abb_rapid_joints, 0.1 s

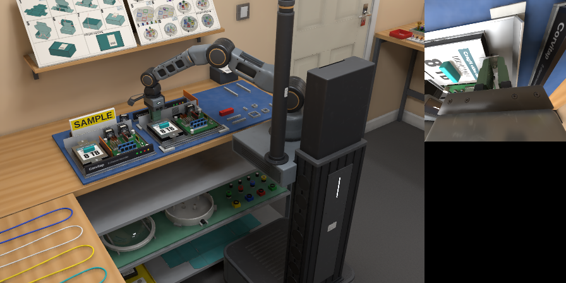R joints -38 57 63 0 61 -53, 523 367 920, -1 0 -100, 100 1 -1, 13. Torso joints 536. Base. Camera -1029 1065 1810, 72 -46 -52, -55 -83 -2
MoveAbsJ [-38.3,56.6,62.9,0.3,60.8,-52.7], vmax, fine, tool0;
g_MoveTo 12.6;
Set_torso [536.3];
Set_base [0.0,0.0,0.0];

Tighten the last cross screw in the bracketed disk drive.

MoveAbsJ [-38.4,56.5,63.1,0.0,60.8,-82.5], vmax, fine, tool0;
